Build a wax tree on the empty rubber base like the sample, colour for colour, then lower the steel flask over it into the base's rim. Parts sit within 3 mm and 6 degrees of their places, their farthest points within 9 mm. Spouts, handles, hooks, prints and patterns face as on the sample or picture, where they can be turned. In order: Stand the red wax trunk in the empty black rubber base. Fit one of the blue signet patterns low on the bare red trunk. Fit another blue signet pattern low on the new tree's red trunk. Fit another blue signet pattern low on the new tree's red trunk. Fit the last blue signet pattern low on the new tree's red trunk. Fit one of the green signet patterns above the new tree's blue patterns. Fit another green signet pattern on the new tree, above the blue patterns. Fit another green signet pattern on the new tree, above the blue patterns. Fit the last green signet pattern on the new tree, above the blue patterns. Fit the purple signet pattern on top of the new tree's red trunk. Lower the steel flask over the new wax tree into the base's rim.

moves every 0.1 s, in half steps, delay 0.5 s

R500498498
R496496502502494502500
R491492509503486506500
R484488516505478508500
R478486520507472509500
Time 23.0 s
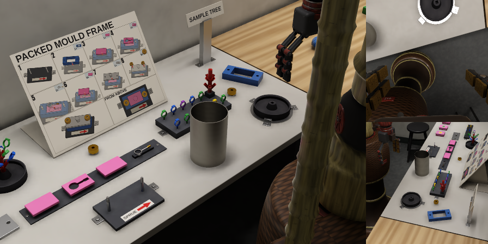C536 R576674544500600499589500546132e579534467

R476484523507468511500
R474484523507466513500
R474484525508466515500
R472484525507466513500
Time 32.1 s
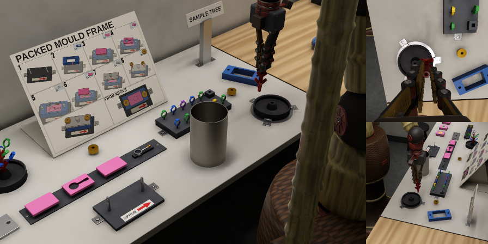C536 R558693588499600500435500576010e569557507

hold
hold
hold
hold
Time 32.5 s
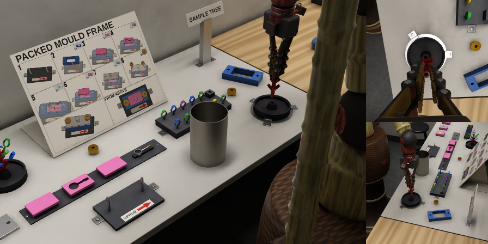C536 R566698586500600499435500576010e573558507

R500496498
R498496498
hold
hold
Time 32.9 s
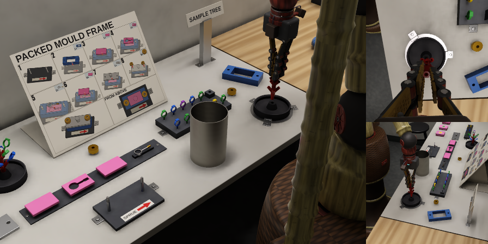C536 R566699586500600499435500576010e573558508

hold
R499500494500498498500
R499504490500498496500
R497506492
R498508496
R500510498
R500514496
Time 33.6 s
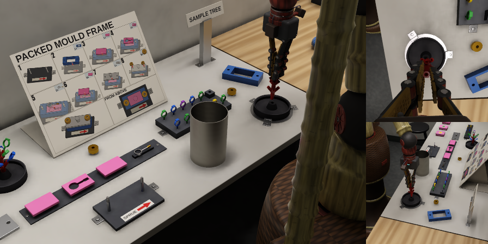C536 R566699586500600499435500576010e573559508

R500516496
R500520496
R500528496
R497536494
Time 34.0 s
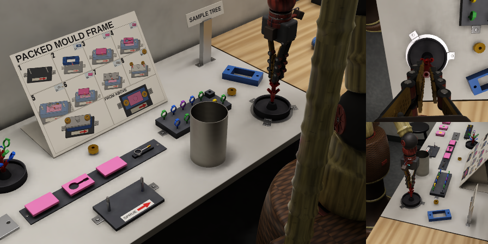C536 R566700585502600499434502575010e572559508

R499536494
R500526496
hold
R501502494502500500500
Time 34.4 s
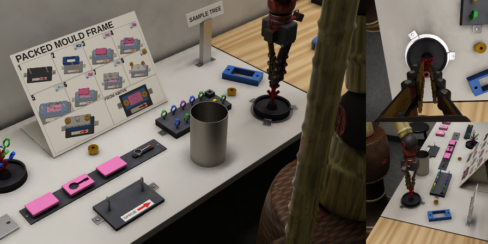C536 R566702585502600500434502575010e572560510

hold
hold
R500500496
R500496496500500500510
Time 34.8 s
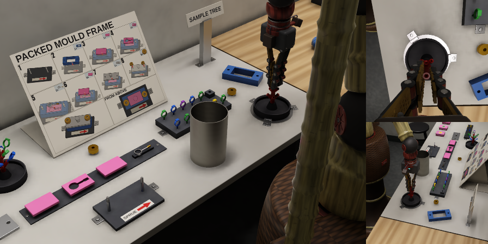C536 R566706586502600499434502575010e572563511

R500496496500500500508
hold
hold
hold
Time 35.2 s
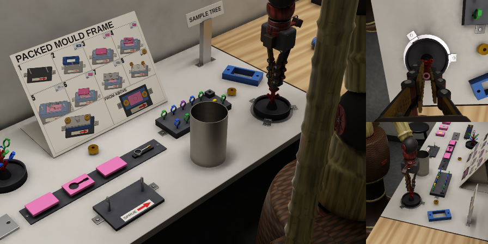C536 R566706585502600500434502575010e572562511

hold
R500494498
R498478498
R494458497
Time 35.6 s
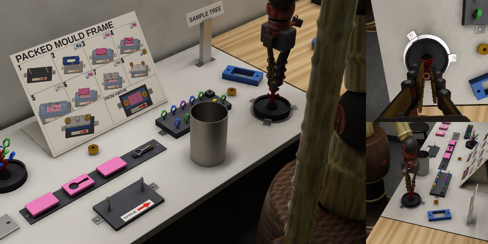C536 R566706585502600500434502575011e572562511

R485438495
R473430491
R449432491
R428446487
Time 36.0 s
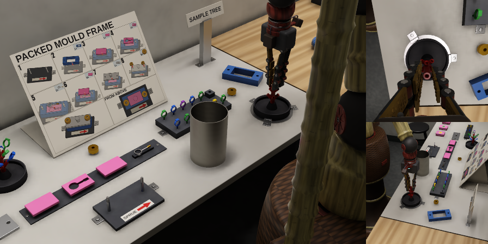C536 R566706585502600499434502575018e572562511

R408472485500500502500
R398500482
R395526481
R402542484
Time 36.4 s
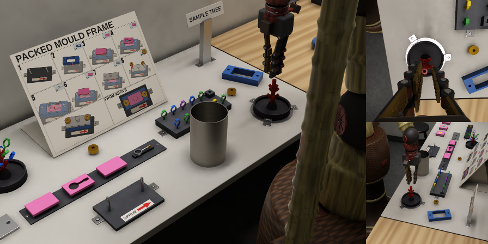C536 R561693584502600500434501575018e571556505

R422546486
R445540490500500504500
R459536490
R459536492
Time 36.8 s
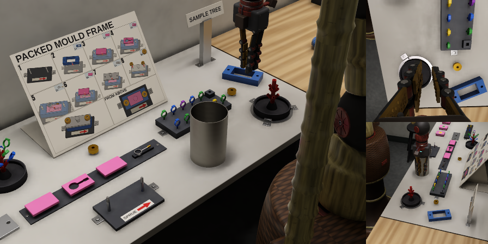C536 R542690581502600500434501575018e564553501

R453546493
R449554493
R461550492500502502500
R477536494
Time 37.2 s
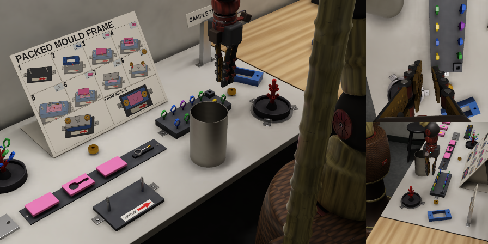C536 R526699578501600500434501575018e554559504

R494516497
hold
hold
hold
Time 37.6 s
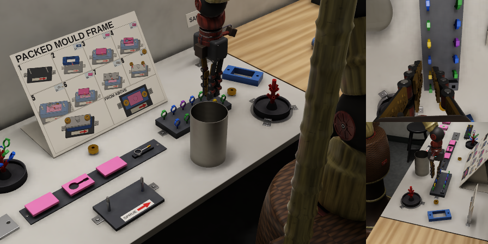C536 R516710577501600499434501576018e548565508

hold
hold
R504496500
hold
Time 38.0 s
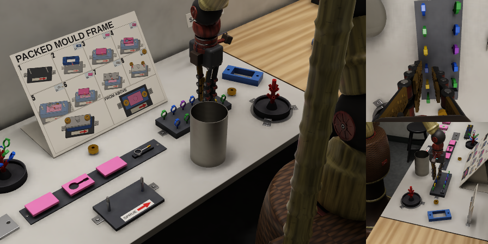C536 R514714576500600500435500576018e545568509

R504498500
hold
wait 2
R502502500
R504510500
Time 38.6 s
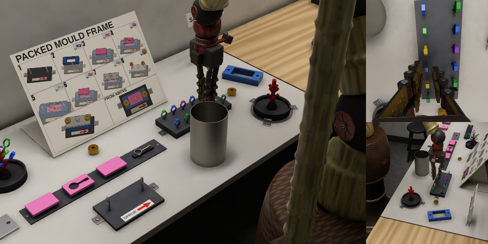C536 R514714576500600500435500576018e546568509

R504518498
R502518498500500500492
R502512498
R502506500
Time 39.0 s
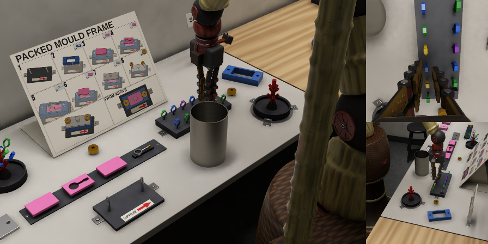C536 R514714576500600500435500576018e546569510

hold
hold
R502496498500500500490
hold
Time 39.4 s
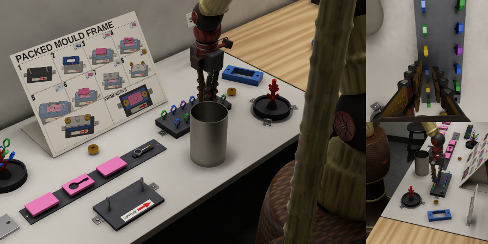C536 R514718576500600500435500576018e545571511

hold
hold
hold
hold
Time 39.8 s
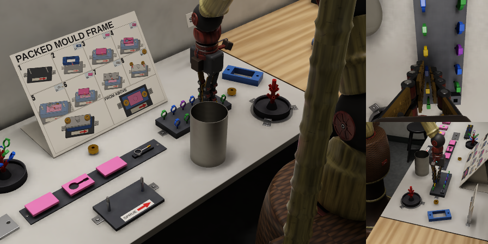C536 R514719576500600500435500576009e545572512

hold
hold
R502482500
R502466500
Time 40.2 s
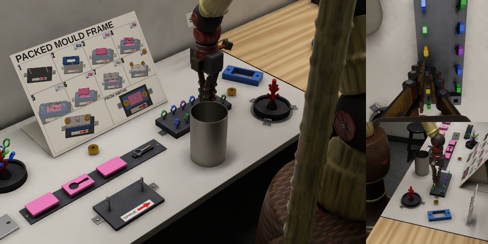C536 R514719576500600500435500576007e545572511

R506454497502502502500
R514452495504506502500
R525458493508510503500
R536466494513514505500
R549480491517520504500
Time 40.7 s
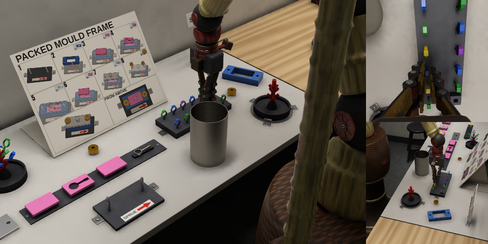C536 R514718576500600500435500576007e545571511

R559488490521524506500
R563492490525526508500
R565492489525528508500
R567494487525528506500
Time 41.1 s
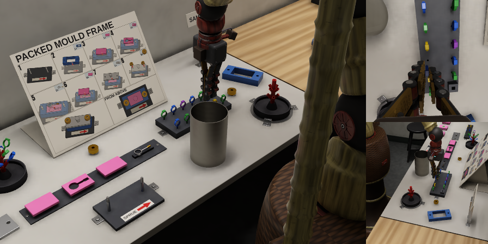C536 R516709576499600503438497579007e548564506

R565494487525528506500
R559494488523526506500
R553494491519524506500
R551492491519522504500
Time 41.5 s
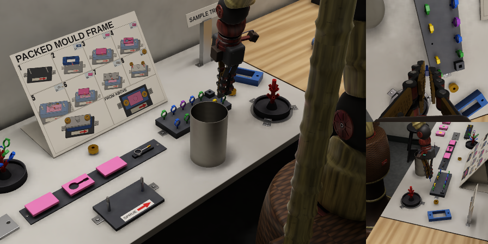C536 R528706575495598519453481586007e556557498

R549492491519520504500
R549494491519520504500
R543496492517518504500
R534496495512516503500e513534454
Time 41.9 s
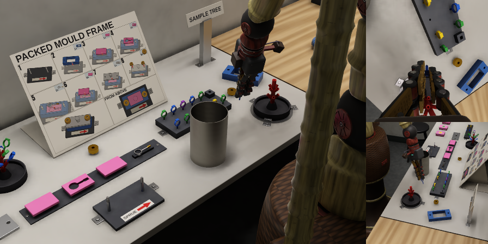C536 R541706572495593537472464589007e563555488

R530496495510514503500
R530498497510512501500e509518475
R530498495510512501500e505508487
R526498497510512503500e502502498
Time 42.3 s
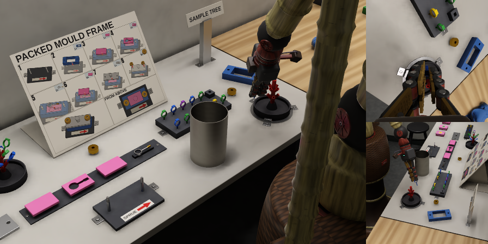C536 R552705571498587549487451586007e571565470

R526504499510512503500e503502506
R524506504510510503500e502500516
R517508506
R511508507504504502500
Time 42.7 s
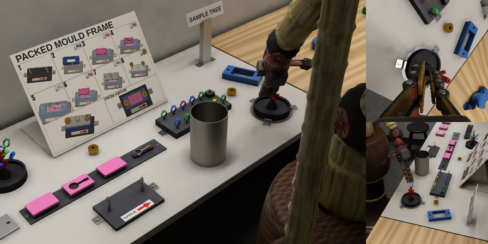C536 R559705570501583556497444583007e574571461

hold
R502498500
hold
hold
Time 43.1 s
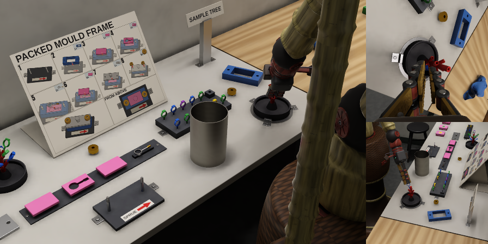C536 R564706570505579562505438578007e575571462

hold
R498500500498498498500
R496502502498498496500
R496506504
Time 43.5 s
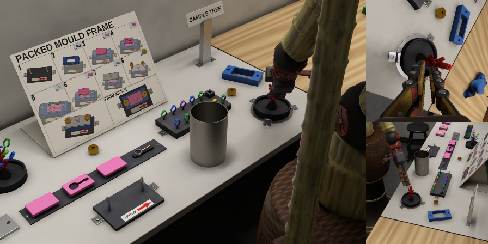C536 R565707572505578563507437577007e574572463

R499506506500500498500
R503508508
R503510510
R503512510
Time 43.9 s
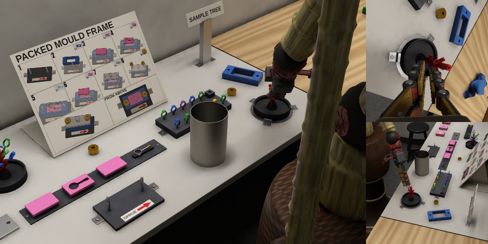C536 R565708572505578562505437578007e574571464

R503512508
hold
R502506502
hold
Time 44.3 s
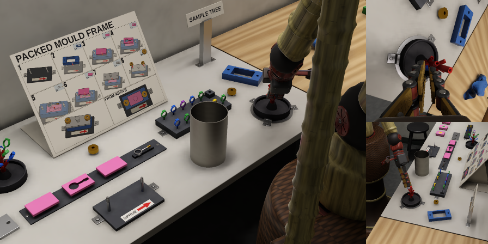C536 R565710573507578562505438578007e573572468

hold
R502502500
R502500498500500500511
R502498496
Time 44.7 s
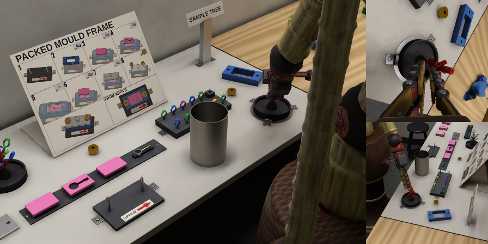C536 R565711575507578562505437578007e573574469

hold
hold
hold
R502496498
R502496498
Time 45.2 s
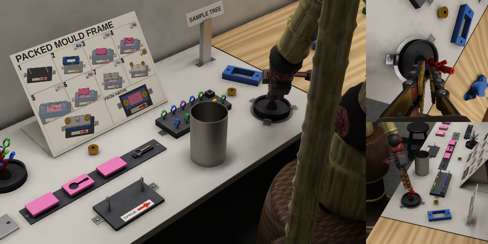C536 R565711575507578562505437578007e573574469

R499486490500500502500
R496478482500504502500
R490474481498510504500
R483478488499516506500
R476486498497524510500
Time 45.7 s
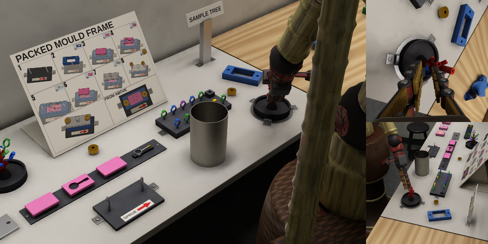C536 R565711574507578562505437578018e573574469

R472494503495532513500
R469498507495536513500
R469500507495536513500
R469500509497536514500
